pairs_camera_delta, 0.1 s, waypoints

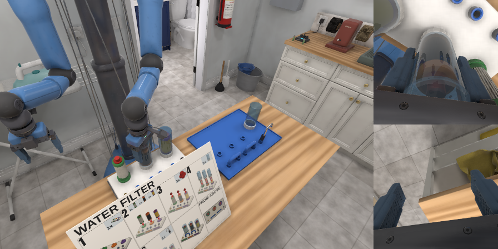R -514 105 710, -2 72 70, 88 -32 35, 94. L -167 110 767, -2 72 70, -44 62 -65, 57. Base. Camera 727, 2 -72 -70

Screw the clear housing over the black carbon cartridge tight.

R: position x=+0 y=+1 z=+1 rotation rx=+0.1 ry=+0.1 rz=-0.1 | L: position x=+1 y=+0 z=+1 rotation rx=-0.8 ry=+33.6 rz=+32.7 grip=-5 | base forward=+0 left=+0 turn_left=+0.0
